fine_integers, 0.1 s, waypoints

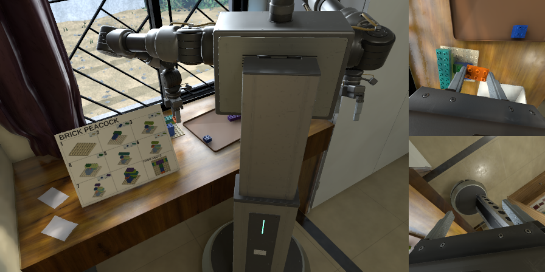R 251 -313 217, -35 1 -94, -87 -37 32, 110. L 307 416 116, 0 0 -100, -85 -53 0, 47. Base. Camera -810 65 924, 77 15 -63, 15 -99 -5
25053,-31309,21670,24117,-16325,-4449,11000,30712,41632,11571,27487,-15148,56,4673,0,0,0

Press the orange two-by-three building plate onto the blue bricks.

25084,-31369,21648,24141,-16290,-4432,11000,30229,45294,9534,28121,-13934,58,3674,5,0,-5
